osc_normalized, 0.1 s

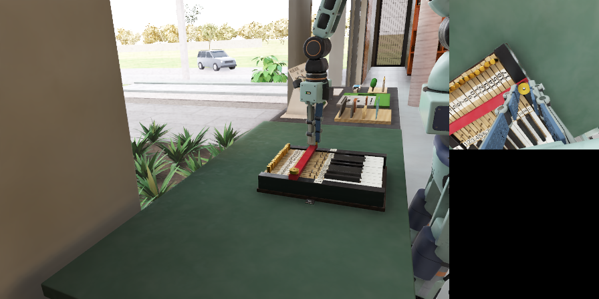R 390 -15 78, 0 -1 -100, -29 -96 1, 23. Base. Camera 191 1038 405, 42 -85 -32, -90 -43 -5

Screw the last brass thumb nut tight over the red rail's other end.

[0.000, 0.002, 0.000, 0.003, 0.000, -0.303, 1.00, 0.000, 0.000, 0.000]
